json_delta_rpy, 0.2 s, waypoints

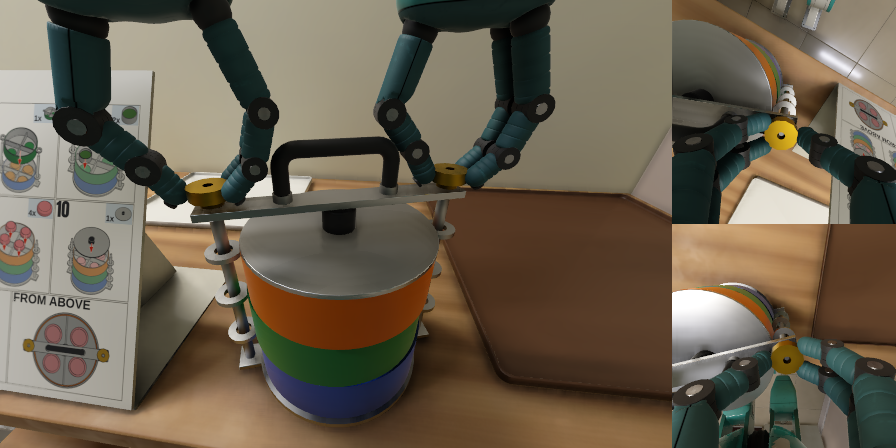R 403 -91 194, -1 -5 -100, 1 -100 5, 19, tips 0 -18 145, 12 19 146, -12 18 146. L 371 86 194, 2 -5 -100, -29 96 -5, 19, tips 0 18 145, 12 -19 146, -12 -18 146. Base. Head -1 30. Camera 198 -1 259, 87 -1 -50, -1 -100 0

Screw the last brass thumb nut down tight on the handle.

{"right": {"position": {"x": 0.5, "y": -0.2, "z": -0.7}, "grip": 0.03, "thumb": {"thumb_x": 0.0, "thumb_y": 9.1, "thumb_z": -2.8}, "index": {"index_x": 0.0, "index_y": -8.5, "index_z": -2.3}, "middle": {"middle_x": 0.0, "middle_y": -5.4, "middle_z": -1.7}}, "left": {"position": {"x": -1.1, "y": 0.0, "z": 1.0}, "rotation": {"roll": 0.0, "pitch": 0.5, "yaw": 2.0}, "grip": 0.05, "thumb": {"thumb_x": 0.0, "thumb_y": 1.0, "thumb_z": 0.0}, "index": {"index_x": 0.0, "index_y": 1.0, "index_z": 0.0}, "middle": {"middle_x": 0.0, "middle_y": 1.0, "middle_z": 0.0}}}
